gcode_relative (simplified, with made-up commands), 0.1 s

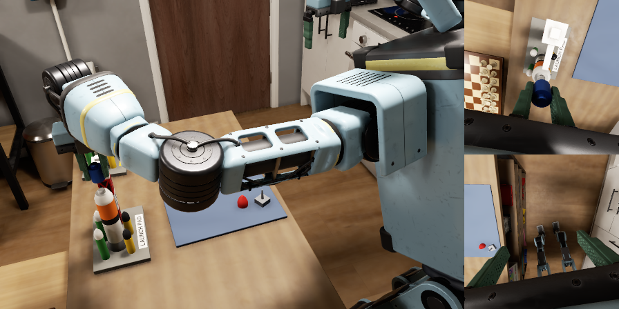R 432 2 344, 0 0 -100, 0 -100 0, 110. L 366 681 237, -1 1 -100, -27 -96 -1, 27. Base. Camera -395 772 768, 71 -39 -58, -52 -85 -6

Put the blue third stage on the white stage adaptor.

T2 G91 G1 X-0.2 Y0.0 Z-1.9 A0.0 B0.0 C0.0 S0.0
